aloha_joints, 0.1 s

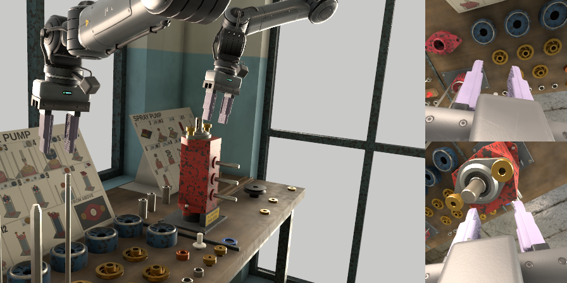R joints 35 58 -81 126 -58 -39 145, 235 -187 308, 1 19 -98, -10 -98 -19, 48. L joints -43 6 -2 127 9 -81 -7, 200 275 276, 5 7 -100, -7 -99 -7, 36. Torso joints 737. Base. Camera -564 612 452, 70 -69 -18, -69 -72 7
[-0.749, 0.104, -0.035, 2.221, 0.149, -1.418, -0.121, 0.38, 0.610, 1.018, -1.420, 2.200, -1.017, -0.675, 2.528, 0.51, 0.737, 0.000, 0.000, 0.000]

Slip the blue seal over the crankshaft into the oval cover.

[-0.749, 0.105, -0.035, 2.222, 0.149, -1.418, -0.121, 0.38, 0.419, 1.072, -1.456, 2.199, -0.663, -0.713, 2.379, 0.51, 0.737, 0.000, 0.000, 0.000]
